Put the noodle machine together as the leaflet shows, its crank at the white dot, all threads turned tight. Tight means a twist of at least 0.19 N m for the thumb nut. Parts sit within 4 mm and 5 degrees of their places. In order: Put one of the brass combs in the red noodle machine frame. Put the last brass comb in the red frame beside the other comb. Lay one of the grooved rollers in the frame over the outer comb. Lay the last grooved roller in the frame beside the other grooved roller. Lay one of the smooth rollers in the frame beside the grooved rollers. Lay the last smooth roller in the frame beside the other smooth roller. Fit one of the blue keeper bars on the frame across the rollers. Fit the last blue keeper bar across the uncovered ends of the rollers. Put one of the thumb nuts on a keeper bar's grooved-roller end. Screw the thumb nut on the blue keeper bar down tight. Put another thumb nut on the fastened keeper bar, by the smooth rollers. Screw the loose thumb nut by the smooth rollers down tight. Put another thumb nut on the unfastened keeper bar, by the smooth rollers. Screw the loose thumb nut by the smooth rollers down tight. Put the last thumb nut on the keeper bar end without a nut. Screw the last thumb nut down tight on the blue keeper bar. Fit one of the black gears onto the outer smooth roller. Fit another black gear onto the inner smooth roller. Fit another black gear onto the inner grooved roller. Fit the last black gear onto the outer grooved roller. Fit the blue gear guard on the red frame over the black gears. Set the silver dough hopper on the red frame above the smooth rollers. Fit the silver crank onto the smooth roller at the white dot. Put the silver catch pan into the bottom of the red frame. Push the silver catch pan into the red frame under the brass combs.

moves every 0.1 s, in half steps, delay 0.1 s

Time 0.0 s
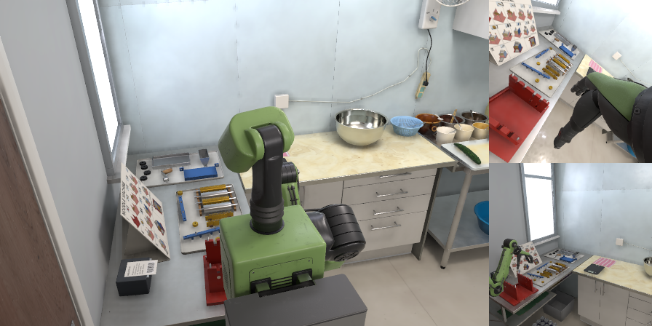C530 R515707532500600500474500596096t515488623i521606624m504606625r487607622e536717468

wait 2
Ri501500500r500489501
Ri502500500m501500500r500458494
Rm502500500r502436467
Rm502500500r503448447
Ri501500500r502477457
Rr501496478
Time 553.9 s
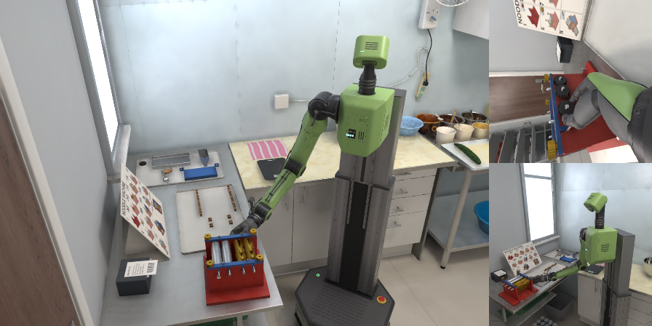C530 R487758553500468405416551483015t516529624i515573625m507545563r490543556e551737655

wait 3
Rt500505499i501495499
Rt500501500i500499500
Rt500499500i500501500
Rt500497500i500502500
Rt500496500i500503500
hold
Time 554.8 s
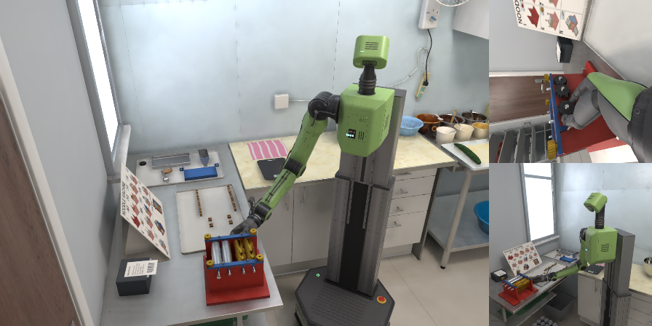C530 R487758553500468405416551483018t516527624i515575625m507545563r490543556e551737656

hold
Rt499498500i500498500
R500500503
R498500513t499498500
R496500523500498500500
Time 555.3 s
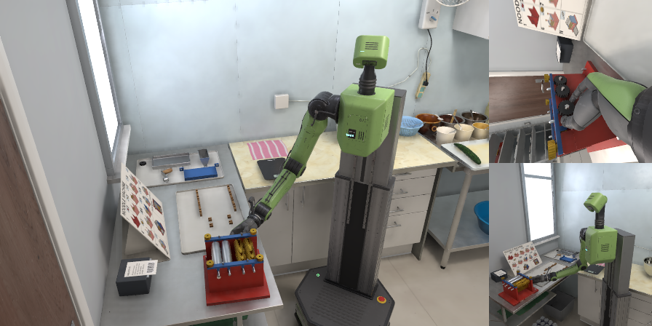C530 R486758554500468405416551483021t516524624i515575625m507545563r490543556e551737657

R496498525500498500500t500498500m500500501r500500501
R496498523500498500500t499497500m500499505r500498505
Rt499497500m500499506r500497506
Rt499497500m500500506r500498507
Rm500500506r500499505
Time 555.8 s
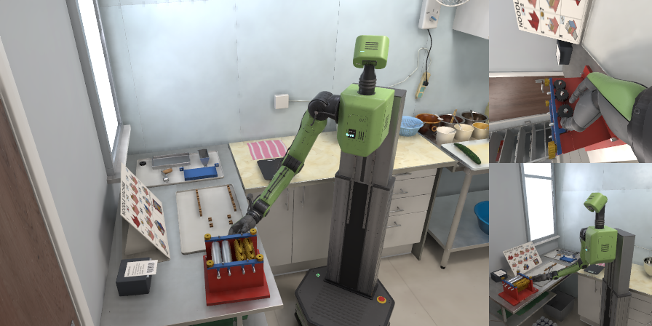C530 R486758559502468405416552481024t515521624i515575625m507544568r490540561e549736661

Rm500500505r500500504
hold
R499500501t500497500i500503500m500500502
R481496506510502507500t500489500i500511500
R457486513522502518500t500481500i500519500
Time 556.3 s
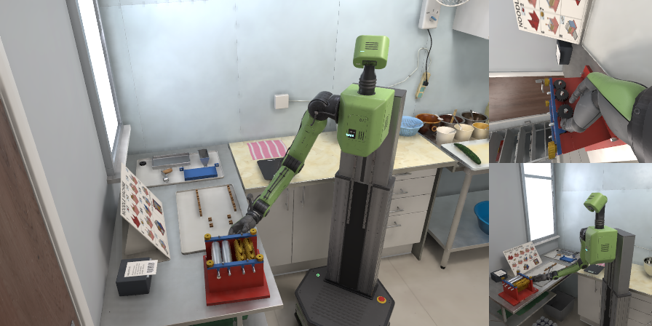C530 R485758559502469405416551482027t515518624i515576625m507544574r490540566e548735661

R433468513536504527500t500475500i500524499
R416454513546508534500t500480499i500519498
R408438507550510538500t501488499i501511499
R411424498550512538500
R417414490547516536500t500498500
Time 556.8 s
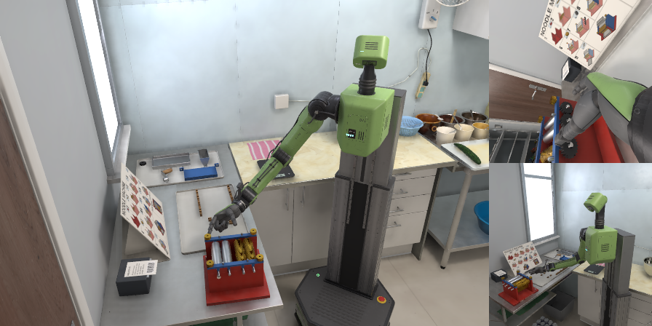C530 R465748562499507400404528503069t515490624i515604624m507544574r490540566e531725666

R423408487544518533500
R430404489540520528500
R437398491539522524500
R444394495536524518500
R449390501532524514500
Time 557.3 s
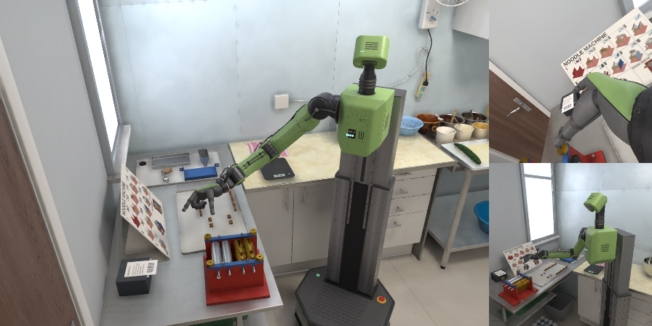C530 R445723560475541412403495525070t515489623i516604624m507544574r490540566e518717657

R456388508529524511500
R461386517528524507500
R470386523525524501500
R476386527524522497500
R485386533521520494500
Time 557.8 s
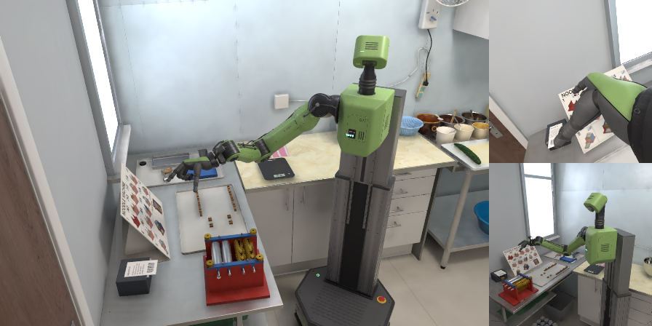C530 R434694564456560433411481542070t515489623i516604624m507544574r490540566e507707641

R490388539517518489500
R497388544515516486500
R503390547513512485500
R508396547509510483500
R514404547506506483500
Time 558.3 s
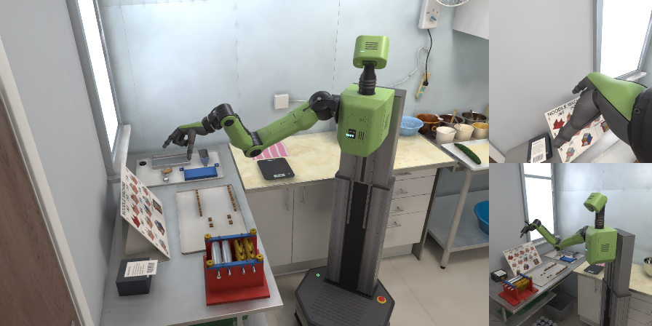C530 R433664575456574450416484551070t515489623i516604624m507544574r490540566e499688627

R514422542505504485500
R512444533503502489500
R506470519
R501490507
R500500500500500500500
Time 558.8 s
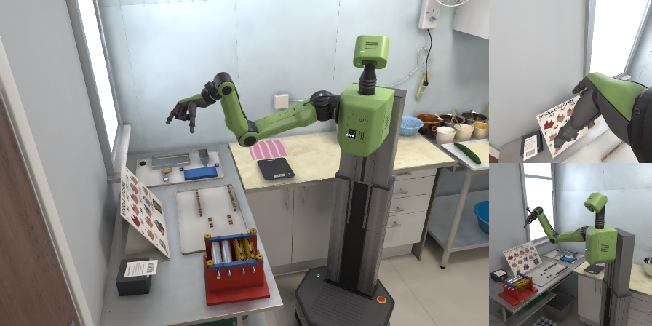C530 R436649584462579453416492553070t515489623i516604624m507544574r490540566e496678623

hold
hold
hold
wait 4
B500500498
B500500492
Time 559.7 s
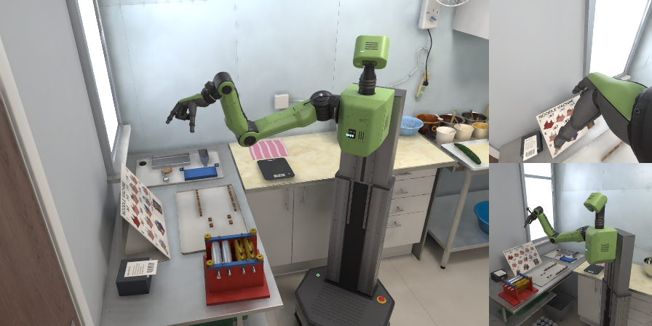C530 R436649584462579453416492553070t515489623i516604624m507544574r490540566e496678624

B500500483
B500500475
B500500468
R500500503 B500500461
B500500454
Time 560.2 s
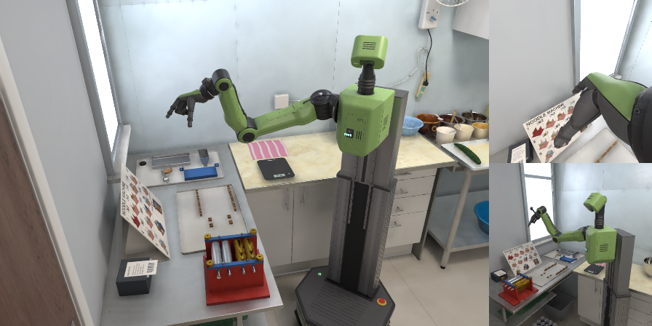C530 R432649603458580457421491561070t515489623i516604624m507544574r490540566e495678636

R500498503 B500500448
B500500442
B500500437
R501500501500500500500 B500500432
B500500428
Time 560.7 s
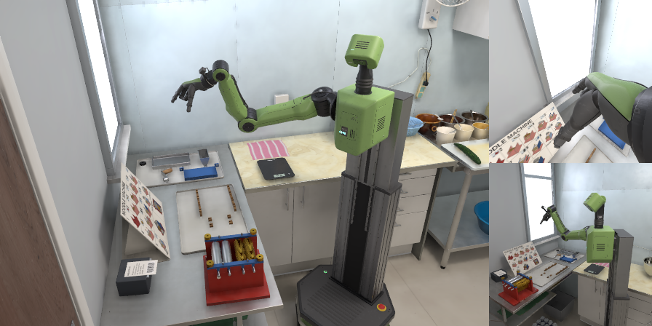C530 R429649646449580467437491577070t515489623i516604624m507544574r490540566e499677665

B500500423
B500500420
B500500419
B500500417
B501500416
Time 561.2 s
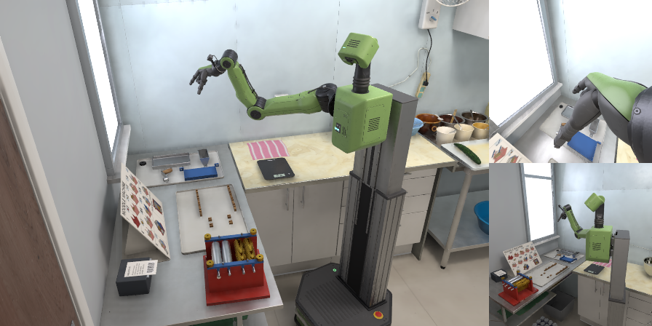C530 R441649703442580484463491592070t515489623i516604624m507544574r490540566e513678700

B501500415
B500500416
B500500418
B500500420
B500500422
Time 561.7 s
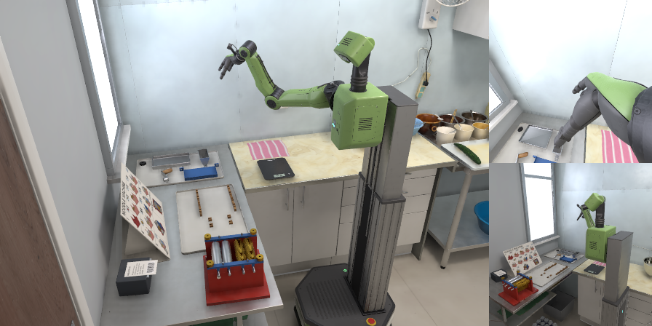C530 R470649755440580503493492599070t515489623i516604624m507544574r490540566e537677730

B500500426
B500500430
B500500435
B500500440
B500500447
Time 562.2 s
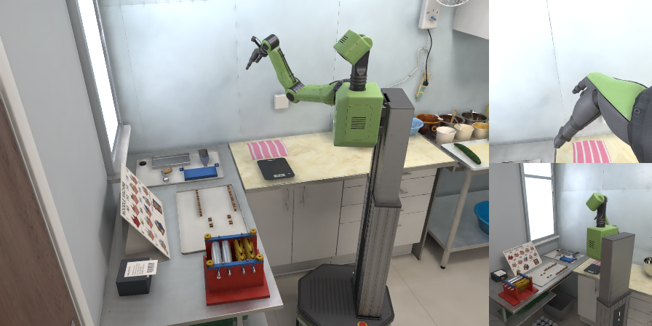C530 R506649790442580518519492598070t515489623i516604624m507544574r490540566e564677749

B500500453
R499500499 B500500459
B500500466
R499500499 B500500474
R497500497 B500500482
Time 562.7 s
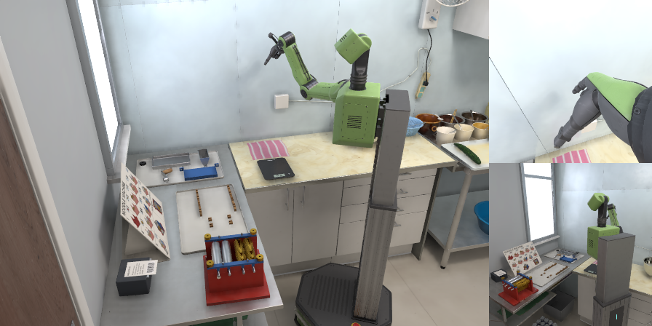C530 R529649805445580526533492594070t515489623i516604624m507544574r490540566e581678756

B500500489
R497500497500500500500 B502500497
B508500508
B518501520
B530501532
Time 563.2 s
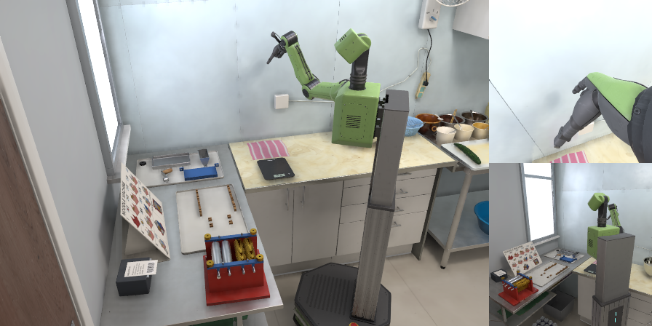C530 R525648805444579525532492595070t515489623i516604624m507544574r490540566e577678756

R486504500 B541502542
B550502552
R490504498 B557503559
B562504565
R497500494500500500500 B565504568
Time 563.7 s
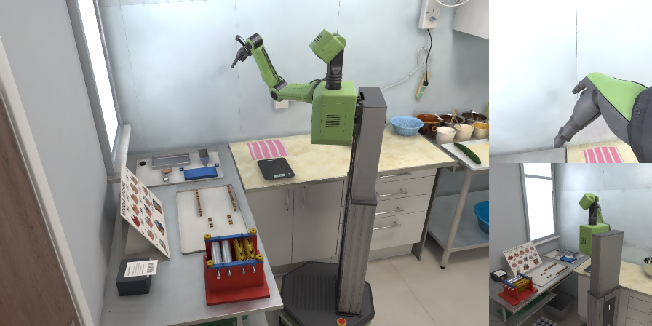C530 R465649788441579513512492599070t515489623i516604624m507544574r490540566e526678751

B565504568
B564504567
B561504563
R504496499 B555503557
R504496499 B547503548
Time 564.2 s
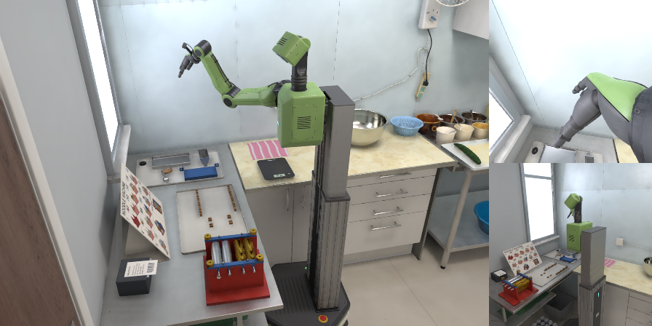C530 R398650752440580499487492599070t515489623i516604624m507544574r490540566e468678731

B538502539
B527501527
R508496503 B515501515
R511494506
hold
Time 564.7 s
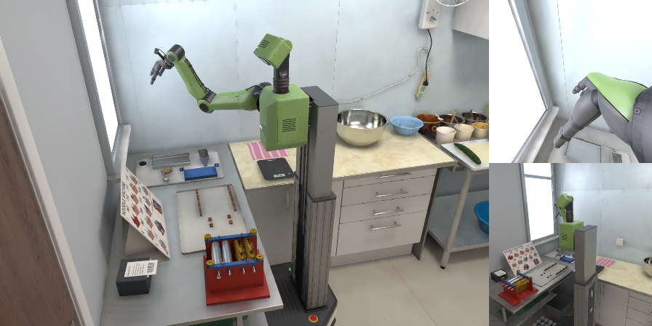C530 R377649735440580494479492597070t515489623i516604624m507544574r490540566e448678720

hold
R499500499500500500500
hold
hold
hold
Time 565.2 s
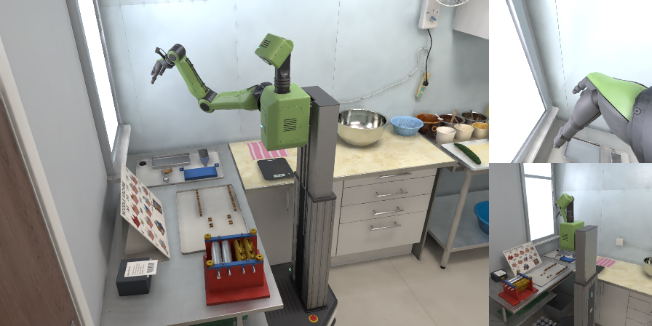C530 R377649735440580493479492597070t515489623i516604624m507544574r490540566e448678720

hold
B500500500
R499502499
R499510499e500510500
R500518500e500518500
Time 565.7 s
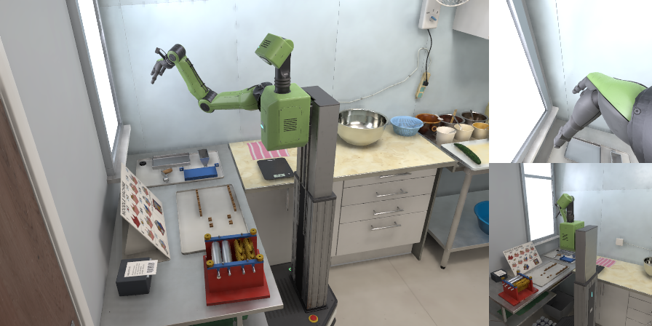C530 R378650735440580493479492597070t515489623i516604624m507544574r490540566e448678720

R501526501e500526500
R500532500e500534500
R500542500e500540500
R501548499e501548501
R501554499e504552502
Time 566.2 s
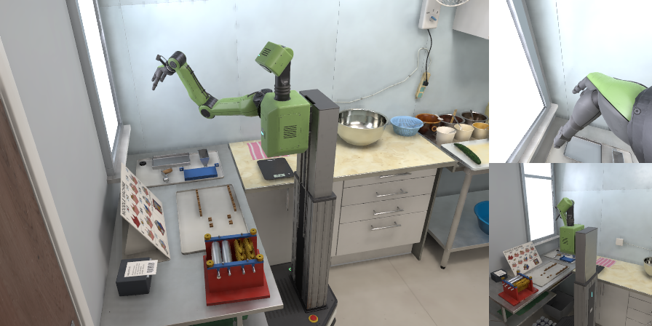C530 R378660735440580494479492597070t515489623i516604624m507544574r490540566e449688720

R500552500e501550501
R501548501e501546501
R501542501e500542500
R500544500e500544500
R500546500e500546500
